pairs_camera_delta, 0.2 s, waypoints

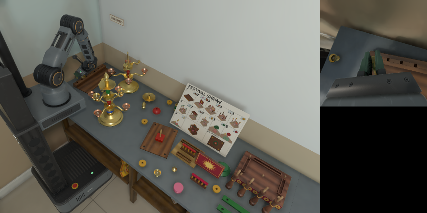R -627 -247 1589, -77 36 53, 17 -68 71, 11. Base. Camera 1879, 9 -71 -70

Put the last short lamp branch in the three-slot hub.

position x=+18 y=-12 z=-7 rotation rx=+1.3 ry=-12.5 rz=-12.7 grip=-3 | base forward=+1 left=+0 turn_left=+0.0
